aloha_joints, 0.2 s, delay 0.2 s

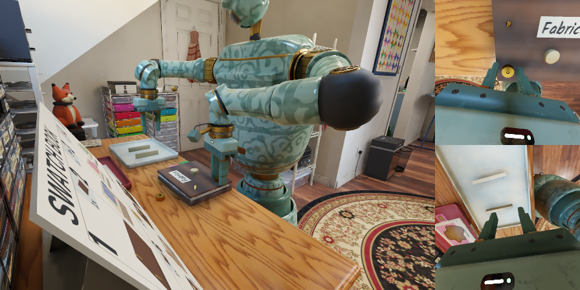R joints 107 64 -98 131 -124 103 -55, 405 -256 109, 0 0 -100, -100 -1 0, 44. L joints 94 40 -98 133 105 -102 114, 368 134 44, 1 0 -100, -19 -98 0, 38. Torso joints 223. Base. Camera 714 568 317, -59 -75 -31, -79 61 2
[1.635, 0.705, -1.716, 2.318, 1.837, -1.774, 1.996, 0.34, 1.872, 1.111, -1.713, 2.286, -2.165, 1.800, -0.967, 0.40, 0.223, 0.000, 0.000, 0.000]

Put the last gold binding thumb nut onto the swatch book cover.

[1.654, 0.704, -1.710, 2.322, 1.862, -1.778, 2.000, 0.34, 1.871, 1.112, -1.713, 2.286, -2.165, 1.800, -0.968, 0.40, 0.223, 0.000, 0.000, 0.000]
